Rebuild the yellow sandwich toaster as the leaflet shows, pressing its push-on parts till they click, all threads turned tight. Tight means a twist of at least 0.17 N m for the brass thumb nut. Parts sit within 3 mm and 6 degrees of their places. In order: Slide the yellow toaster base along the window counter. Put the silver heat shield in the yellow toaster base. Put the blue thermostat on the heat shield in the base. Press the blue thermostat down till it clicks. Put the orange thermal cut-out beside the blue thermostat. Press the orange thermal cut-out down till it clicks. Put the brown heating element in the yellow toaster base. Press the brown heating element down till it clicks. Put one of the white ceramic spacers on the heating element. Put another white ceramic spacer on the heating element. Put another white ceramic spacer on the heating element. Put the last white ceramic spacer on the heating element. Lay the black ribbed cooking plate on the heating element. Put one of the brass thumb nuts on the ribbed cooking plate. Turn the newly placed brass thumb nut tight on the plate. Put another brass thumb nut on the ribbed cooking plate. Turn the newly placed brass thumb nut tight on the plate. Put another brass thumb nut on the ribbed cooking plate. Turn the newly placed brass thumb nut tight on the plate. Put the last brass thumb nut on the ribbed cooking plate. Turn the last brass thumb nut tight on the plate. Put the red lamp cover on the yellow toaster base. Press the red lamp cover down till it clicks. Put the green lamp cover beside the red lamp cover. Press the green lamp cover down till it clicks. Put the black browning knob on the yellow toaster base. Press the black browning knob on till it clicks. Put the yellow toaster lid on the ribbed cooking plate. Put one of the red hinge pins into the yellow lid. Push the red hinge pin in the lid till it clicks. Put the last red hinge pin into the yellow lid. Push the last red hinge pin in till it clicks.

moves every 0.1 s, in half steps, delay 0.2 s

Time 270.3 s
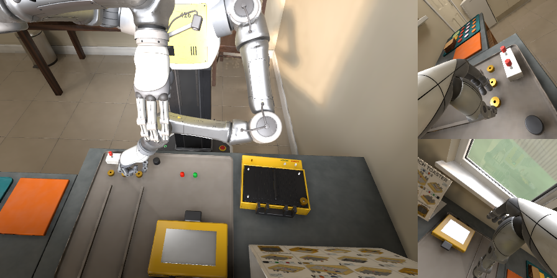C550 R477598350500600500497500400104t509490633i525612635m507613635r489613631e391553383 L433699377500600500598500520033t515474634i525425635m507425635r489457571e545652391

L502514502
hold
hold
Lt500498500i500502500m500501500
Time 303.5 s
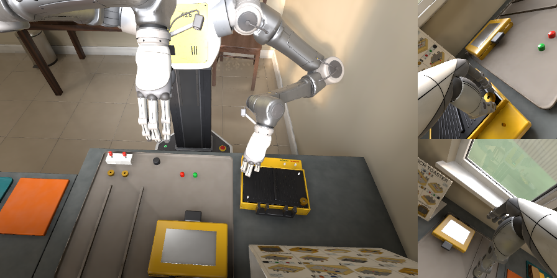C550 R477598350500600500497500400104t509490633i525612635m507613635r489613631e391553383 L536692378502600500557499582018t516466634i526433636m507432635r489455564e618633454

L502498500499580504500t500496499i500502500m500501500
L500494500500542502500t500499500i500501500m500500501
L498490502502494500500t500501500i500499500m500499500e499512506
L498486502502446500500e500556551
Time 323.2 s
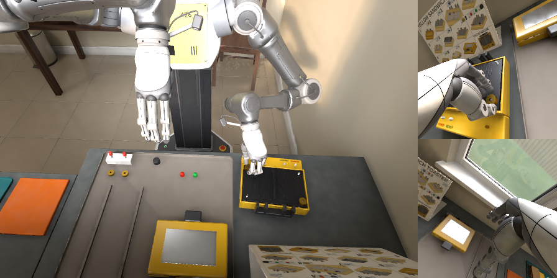C550 R477598350500600500497500400104t509490633i525612635m507613635r489613631e391553383 L536692378499600499456500590022t515469635i526431635m507431635r490457571e594667453

Li500505500m500505500
L498498502500504500500i500500499m500505500
L498500502500542500500t501494499i499502499m499501499e551452512
L498500502500588500500t501493498r500500497
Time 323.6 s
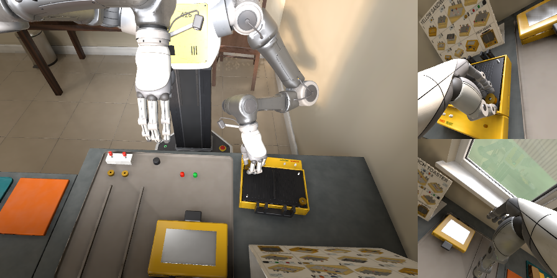C550 R477598350500600500497500400104t509490633i525612635m507613635r489613631e391553383 L537692378500600500456500590019t515471635i526435636m507436636r490457571e593667452

L499500504500612500500i500503500m500501499e614358521
L499498504500618502500t501493499m500502499r500500497
L498500502499620504500t500494499r500500497
L497500504501618504500t500495499r500500497
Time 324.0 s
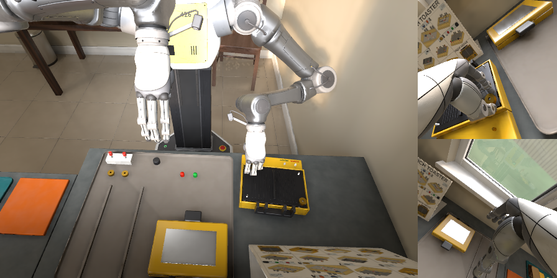C550 R477598350500600500497500400104t509490633i525612635m507613635r489613631e391553383 L536693378501600500508500600018t515469634i525435636m506436635r490457569e610649455

L499500504502606502500t500494499i499504499r500499497
L502500500502594502500t500494499
L502498500502576502500t500496499i500502499
L502494502500544502500t500499500i500501500m500499500r500501501
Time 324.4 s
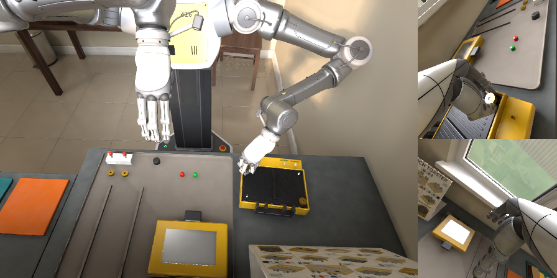C550 R477599350500600500497500400104t509490633i525612635m507613635r489613631e391553383 L536692378501600500585499553017t515469634i526435636m506436635r490456565e621611441

L501492504500506502500t500501500i500501500
L499490504502462500500t500502500i500501500m500498501e507536535
L499488506502430500500t500502500m500498500e508568564
L497488506500412500500t500502500i500501499m500498500e499598573
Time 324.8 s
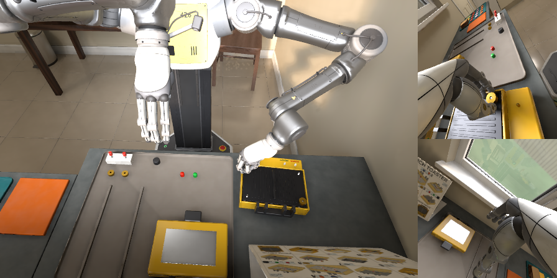C550 R477599349500600500497500400104t509490633i525612635m507613635r489613631e391553383 L536692378500600500595501531019t515469634i526431637m506436635r490457565e621605437

L495492503498396500500t499504500i499498499m500496500
L498496500496384499500t500503500
L500498498496380497500t500501500i500495500m500495500r500500503
L498500500498380498500t500498500i500497500r500500504
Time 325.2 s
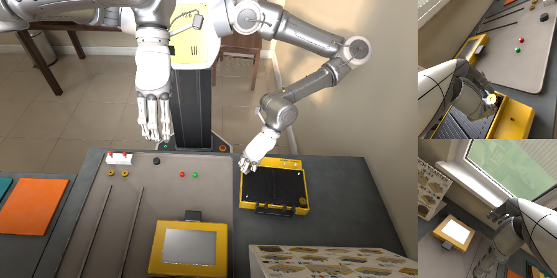C550 R477598350500600500497500400104t509490633i525612635m507613635r489613631e391553383 L536690379499600501551499586025t515472634i526431636m506431635r490457566e618633454

L498504502498380498500r500500504e383652472
L495504503498402498500r500500503
L495502503499448496500
hold
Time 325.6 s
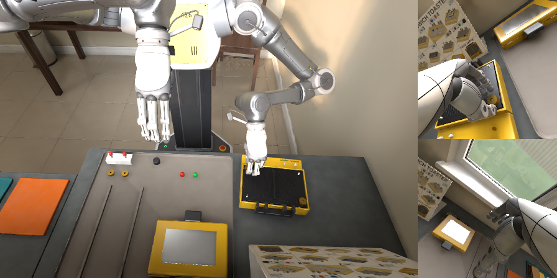C550 R477598350500600500497500400104t509490633i525612635m507613635r489613631e391553383 L537691378499600500477500597028t515471634i526428636m506428635r490457569e602658453

L500498502500498498500
hold
hold
L496502501500504498500t500501500i500499500m500499500
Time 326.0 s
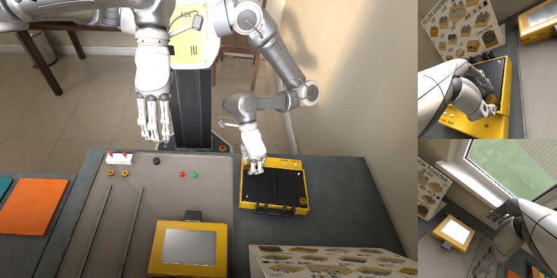C550 R477598350500600500497500400104t509490633i525612635m507613635r489613631e391553383 L536691378500600500455500590027t515471634i526428636m506428635r490457571e594665451

L495504503500510498500
L497504504
L500502502t500498500i500503500m500502500
Lt501495500i500506500m500505500
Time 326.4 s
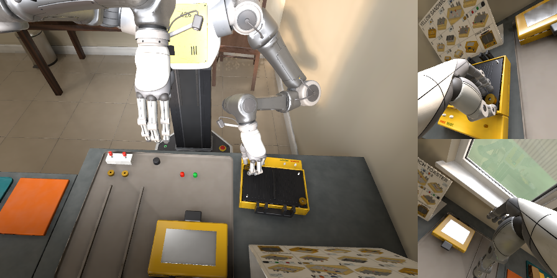C550 R477598350500600500497500400104t509490633i525612635m507613635r489613631e391553383 L536692378501600500459500591028t515472634i526427636m506427635r490457571e595665451

Lt501495500i500506500
Lt501495500i500506500m500505500
Lt500501500i500506500m500505500
Li500502500m500505500
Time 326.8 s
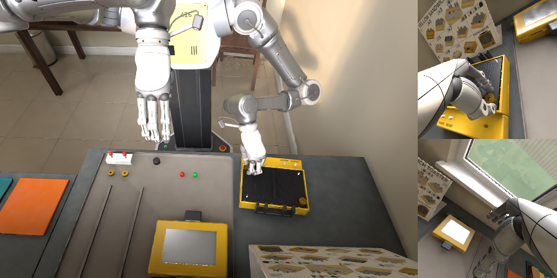C550 R477598350500600500497500400104t509490633i525612635m507613635r489613631e391553383 L536692379501600500459500591021t515469634i526432636m506431635r490457571e595665451

Lm500505500
Lt501490498i499507498m500503499
Lt502476493i498514495m500509495r500499498
Lt504468488i497518493m499513492r500500497
L497498504500502500500t503472489i497516494m499512493r500500497
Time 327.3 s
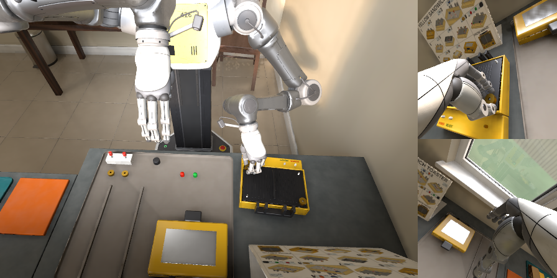C550 R477598350500600500497500400104t509490633i525612635m507613635r489613631e391553383 L536692378501600500459500591018t515469634i526435636m506436636r490457571e595665451

L498498502500512500500t503472489i496516494m499513494r500500497
L498498502500522500500t503469488i495518493m500514493r500500497
L500498502500526500500t503471489i495517494m500514494r500500497
L500498502500528500500t503471489m500513494r500500497e536464505
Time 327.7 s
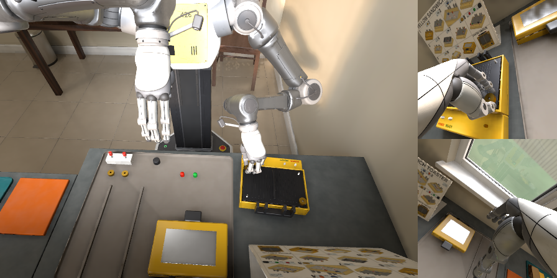C550 R477598350500600500497500400104t509490633i525612635m507613635r489613631e391553383 L536693379501600500465500594014t516466634i527437636m505436635r490456567e598662453

L500498502500528500500t503468486i496519492m500515492r500499497
L500498502500526500500t504464484i496522491m500516492r500499497
L500498502500518500500t504462483i497523490m500517491
Lt504462483i497523490r499499498
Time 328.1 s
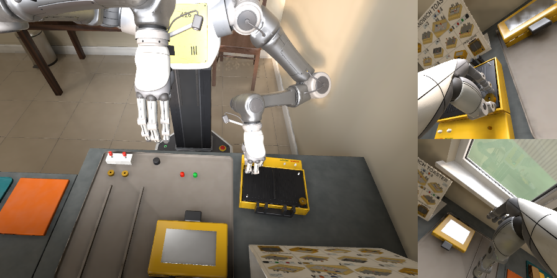C550 R477598350500600500497500400104t509490633i525612635m507613635r489613631e391553383 L536692379501600500485500599014t516466634i525436636m505437635r490456563e605655454

Lt504463483i495521491
Lt503463483i492517493r500499499
L500498502500502500500t503463483i494518492r500498499
L502498502500514500500t503463483i495520491
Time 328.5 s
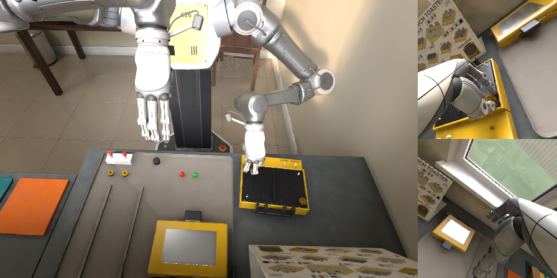C550 R477598350500600500497500400104t509490633i525612635m507613635r489613631e391553383 L536693379500600500490500599011t516466634i528439635m505437635r489455561e606654454

L500498500500526500500t503463483
L500498500500532500500t503463483
L500498500500532500500t503463483
L500498500500520500500t503463483
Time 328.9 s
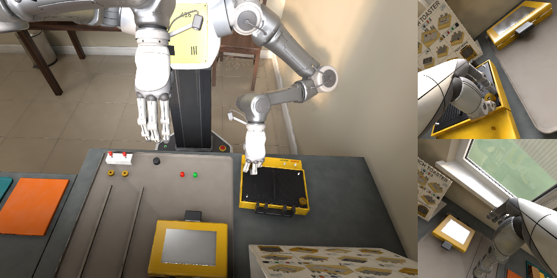C550 R477598350500600500497500400104t509490633i525612635m507613635r489613631e391553383 L536692379500600500500500600011t516465634i529439636m504437635r489453560e608651455

L500498502500508500500t503463483
Lt503463483
L500498500t503463482i493520490
L500498500498502500500t503463482
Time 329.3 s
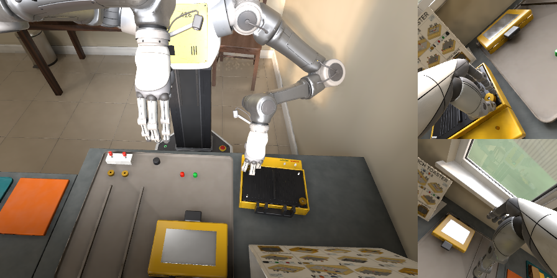C550 R477598350500600500497500400104t509490633i525612635m507613635r489613631e391553383 L536692379500600500514500599011t516465634i529439636m504437635r489453560e612645456

L500498500498510500500t503463483
L500498500500518500500t503463483m501517491
L500498500500522500500t503463483m501518491e520462491
L500498500500522500500t503463483i489518492
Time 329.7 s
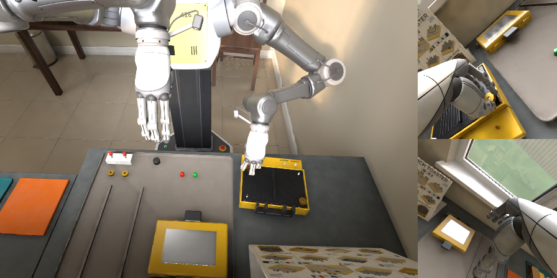C550 R477598350500600500497500400104t509490633i525612635m507613635r489613631e391553383 L536693379500600499518501598009t516465634i532442634m504437635r489453560e613644456

L500498500500514500500t503463483i489518491
Lt503463483
Lt503463483i491521490
L498498500t504463482i489520490
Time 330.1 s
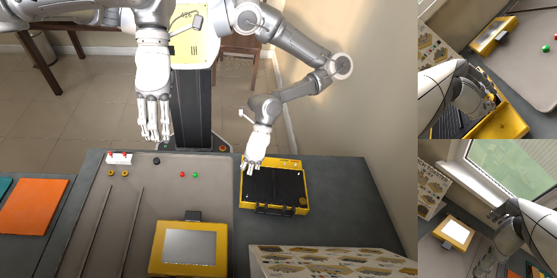C550 R477598350500600500497500400104t509490633i525612635m507613635r489613631e391553383 L536692379500600500531500595011t516465634i530440635m506436635r489453560e616638455

L500498500500502500500t504463483i491521490
L502498500500512500500t504463483i497523490m500517491
L500498500500520500500t503463483i495523489
L500498500500526498500t503463483i493523489
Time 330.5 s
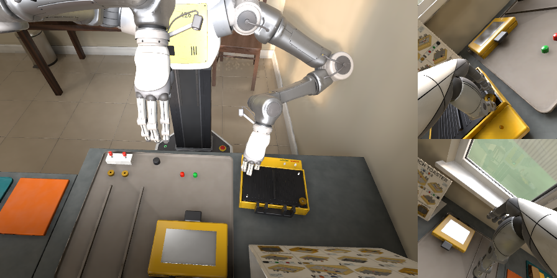C550 R477598350500600500497500400104t509490633i525612635m507613635r489613631e391553383 L536692379500600500533501594012t516465634i528438636m505437635r489453560e617636455

L500498500500526498500t503463483m501517491
L500498500500516500500t503463483i492522489
Lt503463482i491522489
Lt503462483m500516492
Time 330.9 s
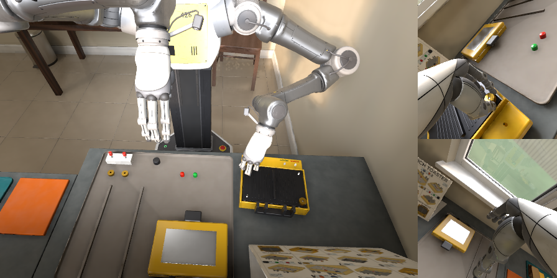C550 R477598350500600500497500400104t509490633i525612635m507613635r489613631e391553383 L536693379500600500549500587011t516465634i530440635m506437635r489453560e619630453

Lt503463483i496523490
L502498500500502500500t503462482m500516492
L502498502500514500500t503462483i498524490m499515493
L499500504500528498500t503462483i502524490
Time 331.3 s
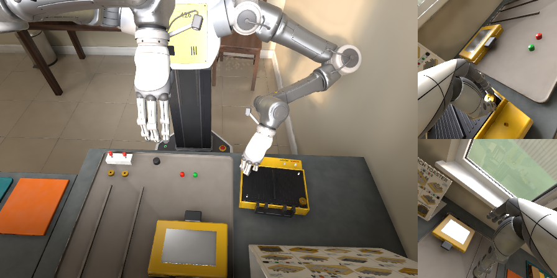C550 R477598350500600500497500400104t509490633i525612635m507613635r489613631e391553383 L536692378500600500550501587015t516467634i521434636m507437635r489453560e619630453

L498500502500534498500t503462482m499515492
L500500502500532500500t502462483m500516492
L500500502500522500500t502462482i503526489m500515492
Lt501463483
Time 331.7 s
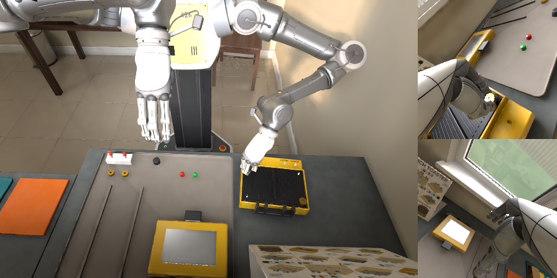C550 R477598350500600500497500400104t509490633i525612635m507613635r489613631e391553383 L536692378500600499563501578015t516466634i519433636m506437635r489453560e621624451

Lt501463483i499527488m499515493
Lt501463483
Lt500471488i491518492m500511494
Lt500490497i495505498m501504498
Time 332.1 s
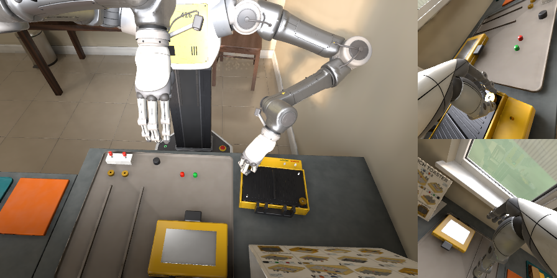C550 R477598350500600500497500400104t509490633i525612635m507613635r489613631e391553383 L536693378500600499570501572011t516465634i532440635m506437635r489453560e621621449

Lt500501500i499498501m501500500
Lm500499500
L497498504i500499500
Lt500500499i500499500m500499500
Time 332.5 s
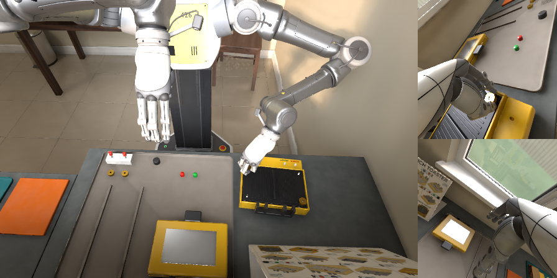C550 R477598350500600500497500400104t509490633i525612635m507613635r489613631e391553383 L536692378500600499570501572014t516467634i531438635m507436635r489453560e621620449

Lt500502500i500497500m500498500
Lt499505500i501491499m500493500r500502503
Lt499506500i497487499m500490500r500501505
Lt499503500i497491500r500501506
Lt500500501i496497500m500498500r500501506
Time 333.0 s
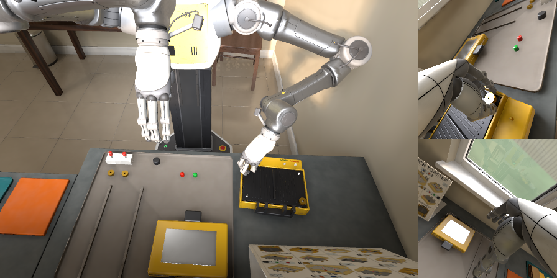C550 R477598350500600500497500400104t509490633i525612635m507613635r489613631e391553383 L536692379500600500570501571024t515471634i531431635m507430635r489454562e621620449

Lt500498500i497501500r500501505
Li498502500r500502504
Lr500501503
hold
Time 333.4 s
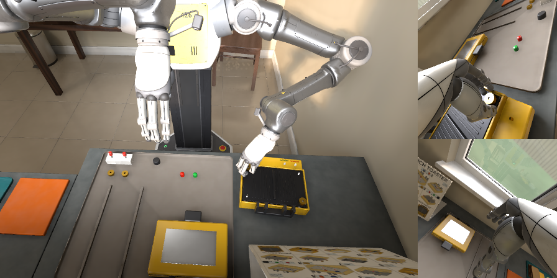C550 R477598350500600500497500400104t509490633i525612635m507613635r489613631e391553383 L536692379500600500570500571031t515473634i527426635m507426635r489455568e621620449

hold
L498492502500452498500
L496486501500404498500
L498488502500384500500
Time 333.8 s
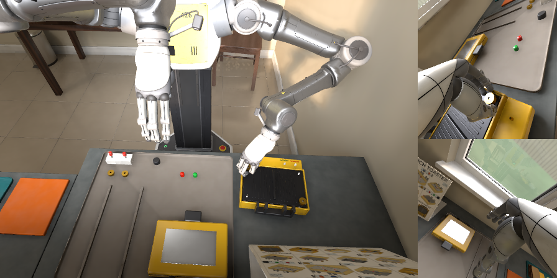C550 R477598350500600500497500400104t509490633i525612635m507613635r489613631e391553383 L536692378500600500567500574029t515472634i526427635m507426635r489456571e621620449

L500494502498382498500
L500502500498382498500e389648471
L498508500500390498500
L496508501501430496500
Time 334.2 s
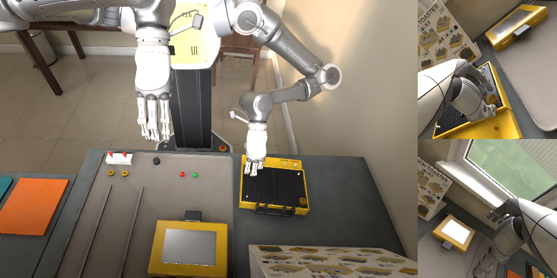C550 R477598350500600500497500400104t509490633i525612635m507613635r489613631e391553383 L536691379499600500490500600029t515472634i526427635m507426635r489456571e610649454

L495504503501472496500m500501500
L499500504t501496500i500504500m500504500
Lm500504500
Li500504500m500504500
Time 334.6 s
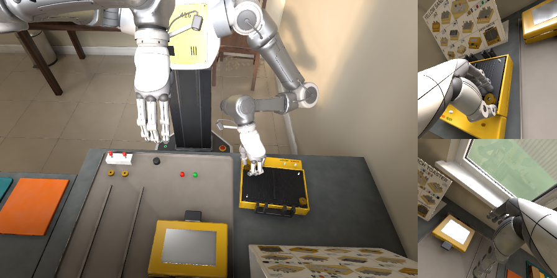C550 R477598350500600500497500400104t509490633i525612635m507613635r489613631e391553383 L536692378500600500450500586028t515472634i526427635m507427635r489456571e593667449

Lt500502500i500504500m500504500
Li500504500m500504500
Li500504500m500504500
Li499504500m501500500
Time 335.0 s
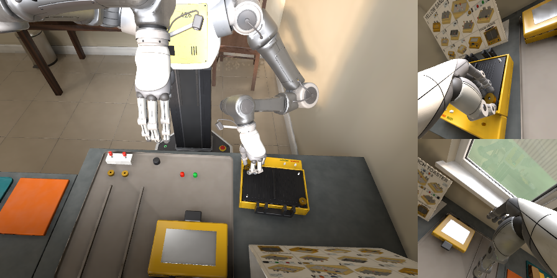C550 R477598350500600500497500400104t509490633i525612635m507613635r489613631e391553383 L536692379500600500450500586021t515471634i526434635m507433635r489456571e593667449

Li499500500m500501500
Lt501486497i498506498m500507497r500500499
Lt503472491i498513495m499514494r500500497
Lt504463484i497519492m499518490
L498498502500502500500t504465485m499518491r500500497
L498498502500512500500t504465485i497519493m499519491r500500497
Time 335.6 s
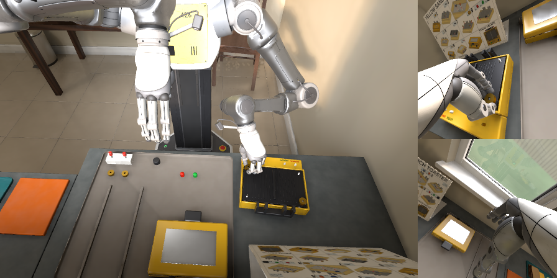C550 R477598350500600500497500400104t509490633i525612635m507613635r489613631e391553383 L536692379500600500450500587017t516468634i525435635m507435635r489456570e593667449

L498498502500522500500t504465484m498519491r500500497
L498498502500528500500t504464484r500499497e535466507
L496498501500530500500t504464484i495519492m497518491r500499497
L496498501500530500500t504465484r500499497
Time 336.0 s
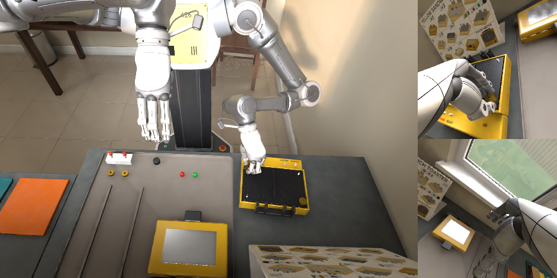C550 R477598350500600500497500400104t509490633i525612635m507613635r489613631e391553383 L536692379500600501457500590015t516467634i527436635m509435635r489456566e595665450

L496498501500526502500t504465484m499516492r500499497
L495498503500516502500t504465484i497520491
Lt504465484r500499498
Lt504465485i496521491
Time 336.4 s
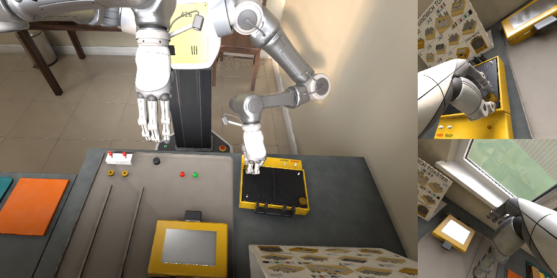C550 R477598350500600500497500400104t509490633i525612635m507613635r489613631e391553383 L537693378501600501476500597014t516467633i525435636m507438634r489455562e602657452

L494498501500502500500t504465484r500499499
Lt504465484i496521491
Lt503473490i499516494m499511495
Lt501490497i500506498m500504498
